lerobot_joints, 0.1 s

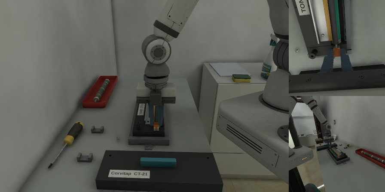R joints -74 27 123 0 30 -78, 178 417 72, 0 0 -100, -46 -89 0, 15. Torso joints 549. Base. Camera -323 661 422, 84 -35 -43, -39 -92 -2
{"j1.pos": -74.1, "j2.pos": 27.2, "j3.pos": 122.9, "j4.pos": 0.2, "j5.pos": 30.1, "j6.pos": -78.4, "grip.pos": 14, "t1.pos": 548.9, "forward.pos": 0.0, "left.pos": 0.0, "turn_left.pos": 0.0}

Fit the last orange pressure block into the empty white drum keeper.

{"j1.pos": -74.1, "j2.pos": 27.3, "j3.pos": 122.9, "j4.pos": 0.2, "j5.pos": 30.1, "j6.pos": -78.4, "grip.pos": 9, "t1.pos": 548.9, "forward.pos": 0.0, "left.pos": 0.0, "turn_left.pos": 0.0}
